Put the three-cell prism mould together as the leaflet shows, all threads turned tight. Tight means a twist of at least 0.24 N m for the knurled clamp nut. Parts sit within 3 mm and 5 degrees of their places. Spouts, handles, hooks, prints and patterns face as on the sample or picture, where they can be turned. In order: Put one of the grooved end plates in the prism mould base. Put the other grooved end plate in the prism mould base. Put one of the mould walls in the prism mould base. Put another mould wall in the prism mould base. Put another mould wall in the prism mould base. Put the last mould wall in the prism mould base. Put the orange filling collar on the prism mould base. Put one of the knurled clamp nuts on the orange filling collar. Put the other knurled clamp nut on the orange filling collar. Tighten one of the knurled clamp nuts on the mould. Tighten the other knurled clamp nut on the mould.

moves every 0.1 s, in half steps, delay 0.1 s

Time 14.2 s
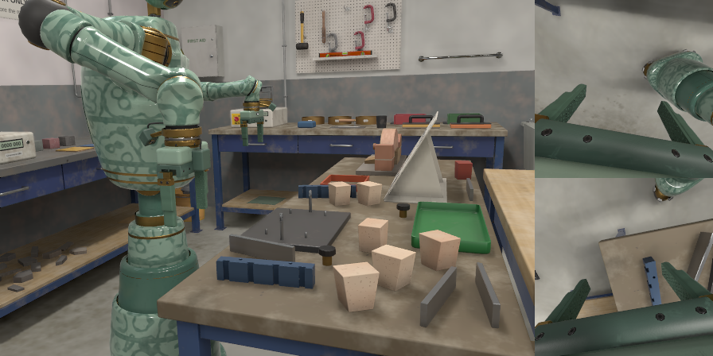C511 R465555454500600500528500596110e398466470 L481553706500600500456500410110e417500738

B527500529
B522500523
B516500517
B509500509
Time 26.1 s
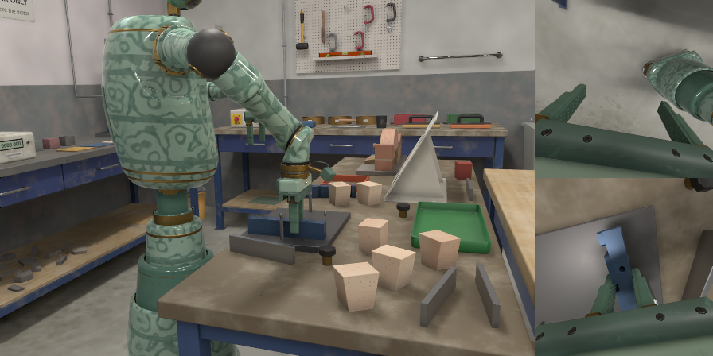C511 R513583515500600500467500406025e471482476 L484553713500600500464500407110e417500740

R496498502
R498488500
hold
R498488502
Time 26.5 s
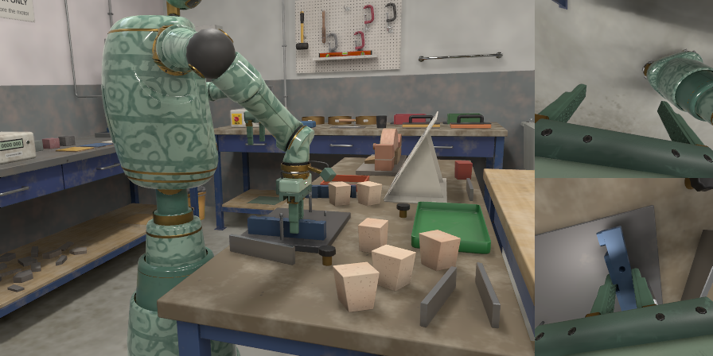C511 R513583515500600500467500406025e471482476 L484553713500600500464500407110e417500740

hold
hold
hold
hold
hold
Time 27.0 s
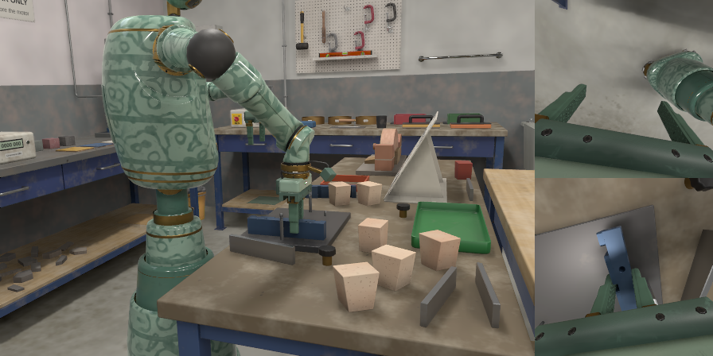C511 R513583515500600500467500406025e472482476 L484553713500600500464500407110e417500740

hold
hold
R498498500500500500513
hold
hold
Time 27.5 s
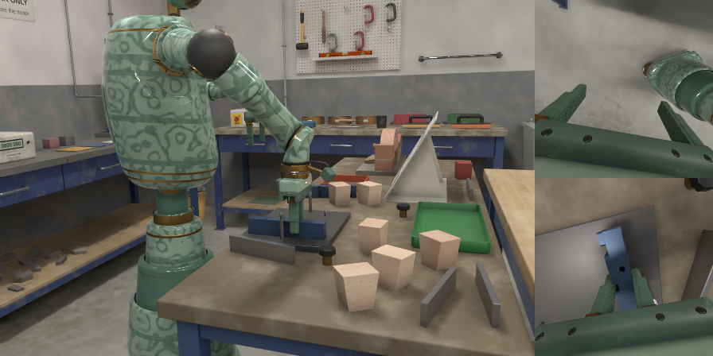C511 R513583515500600500467500406036e472482476 L484553713500600500464500407110e417500740

hold
hold
hold
hold
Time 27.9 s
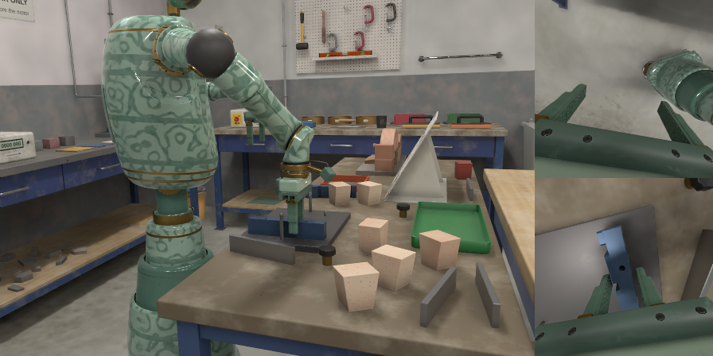C511 R513583515500600500467500406038e471482476 L484553713500600500464500407110e417500740

hold
R500474500
R499446504500500500508
R502426518
R507422535498498500500
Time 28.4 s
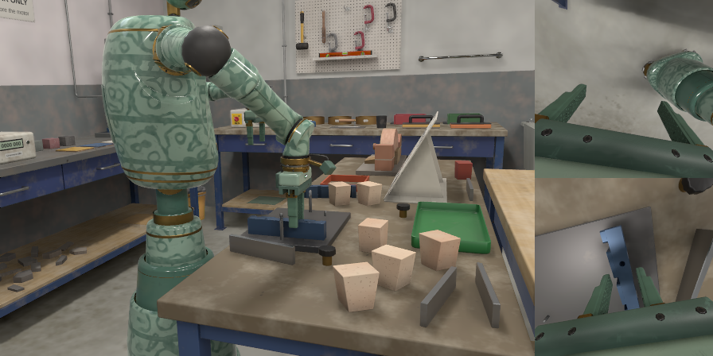C511 R513577515500600500467500406038e469480475 L484553713500600500464500407110e417500740

R514442563498496500500
R519472586500494500500
R523490600500494500500
R523498602500494502500e589510549
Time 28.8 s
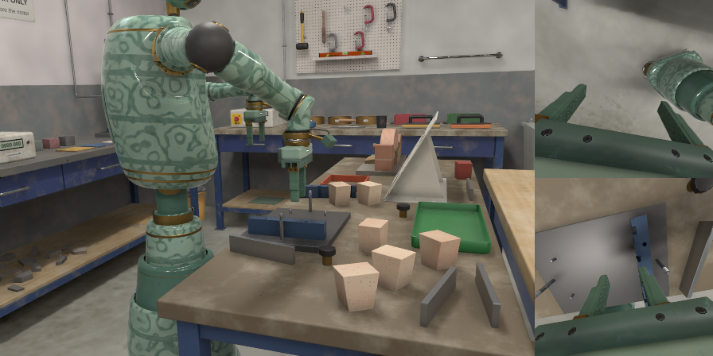C511 R516566527500600500469500405046e473480477 L484553713500600500464500407110e417500740

R523498602500494500500
R523498602500494500500
R521500602500494500500
R523500600500494500500
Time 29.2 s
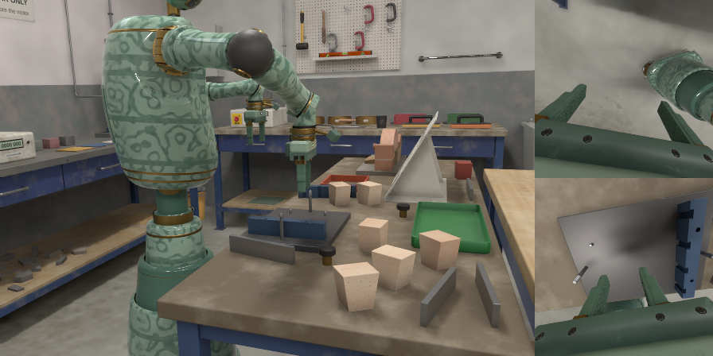C511 R520565549500600499473499404046e492482489 L484553713500600500464500407110e417500740

R523498600502494498500
R523498600502494498500
R523498600500494500500
R523498600500494500500
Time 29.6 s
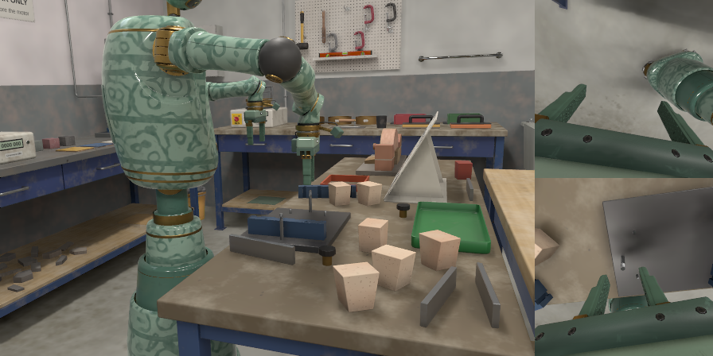C511 R525565571500600499478499403046e507485505 L484553713500600500464500407110e417500740

R523498600502492498500
R523500600502492498500e534502594
R523500600500494500500
R523498602500494500500
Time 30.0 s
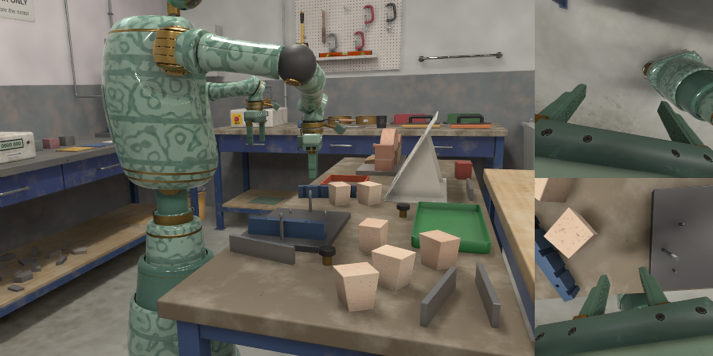C511 R530565593500600499483499402046e516486526 L484553713500600500464500407110e417500740

R523498602502494498500
R523500600502494498500
R522506594502494498500
R521514582
